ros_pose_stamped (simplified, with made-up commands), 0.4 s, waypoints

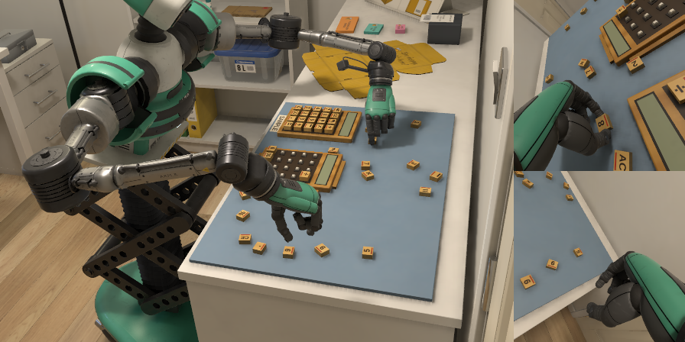R 550 -396 152, 1 0 -100, 83 55 1, 15, tips 14 26 125, 15 68 125, 7 44 74, -10 40 66, -21 39 59. L 592 178 24, -1 1 -100, -12 99 1, 9, tips 15 -30 124, 16 -65 125, 6 -44 70, -10 -40 62, -21 -39 56. Base. Camera 803 -1206 844, -31 78 -55, 95 31 -9
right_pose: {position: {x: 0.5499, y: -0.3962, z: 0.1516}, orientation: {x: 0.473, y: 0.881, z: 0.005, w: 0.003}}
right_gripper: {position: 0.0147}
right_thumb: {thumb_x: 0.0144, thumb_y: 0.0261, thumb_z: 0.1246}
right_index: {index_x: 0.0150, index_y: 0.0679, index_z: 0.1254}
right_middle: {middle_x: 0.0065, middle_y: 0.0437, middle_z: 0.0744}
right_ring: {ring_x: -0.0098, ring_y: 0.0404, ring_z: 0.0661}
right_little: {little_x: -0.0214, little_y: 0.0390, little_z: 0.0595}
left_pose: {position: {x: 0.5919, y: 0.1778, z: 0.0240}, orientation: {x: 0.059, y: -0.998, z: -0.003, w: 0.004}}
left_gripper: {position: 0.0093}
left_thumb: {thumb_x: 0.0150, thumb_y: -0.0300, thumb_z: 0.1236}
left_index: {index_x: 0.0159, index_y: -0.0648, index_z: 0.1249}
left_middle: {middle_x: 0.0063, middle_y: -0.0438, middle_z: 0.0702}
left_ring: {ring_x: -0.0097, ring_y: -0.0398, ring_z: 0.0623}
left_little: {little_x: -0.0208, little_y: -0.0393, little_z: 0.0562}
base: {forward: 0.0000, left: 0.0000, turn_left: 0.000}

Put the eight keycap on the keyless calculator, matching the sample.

right_gripper: {position: 0.0146}
right_thumb: {thumb_x: 0.0146, thumb_y: 0.0267, thumb_z: 0.1246}
right_index: {index_x: 0.0146, index_y: 0.0684, index_z: 0.1257}
right_ring: {ring_x: -0.0099, ring_y: 0.0401, ring_z: 0.0654}
right_little: {little_x: -0.0213, little_y: 0.0391, little_z: 0.0596}
left_pose: {position: {x: 0.5643, y: 0.1506, z: 0.0596}, orientation: {x: 0.046, y: -0.999, z: -0.008, w: 0.005}}
left_gripper: {position: 0.0000}
left_thumb: {thumb_x: 0.0160, thumb_y: -0.0417, thumb_z: 0.1202}
left_index: {index_x: 0.0169, index_y: -0.0518, index_z: 0.1209}
left_middle: {middle_x: 0.0063, middle_y: -0.0438, middle_z: 0.0661}
left_ring: {ring_x: -0.0096, ring_y: -0.0399, ring_z: 0.0584}
left_little: {little_x: -0.0208, little_y: -0.0393, little_z: 0.0542}
